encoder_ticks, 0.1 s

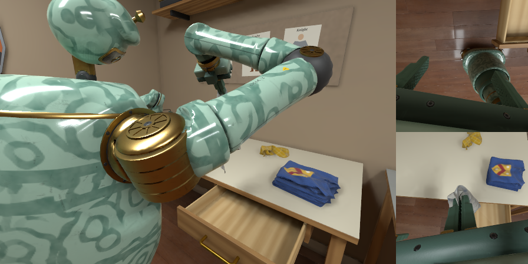R joints 118 25 -73 111 115 -121 108, 493 -54 1266, 70 10 -71, 25 -96 12, 2. L joints 77 54 -64 120 132 -129 94, 415 240 1009, -1 -2 -100, -26 -96 2, 108. Torso joints 331. Base. Camera -88 -445 1320, 72 63 -29, 66 -76 -1
3389,2333,1221,3315,3353,667,3272,2,2923,2663,1320,3414,3546,576,3119,108,331,0,0,2048

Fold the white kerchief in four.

3390,2332,1221,3315,3354,666,3272,3,2923,2664,1320,3415,3546,577,3118,108,331,5,53,2048
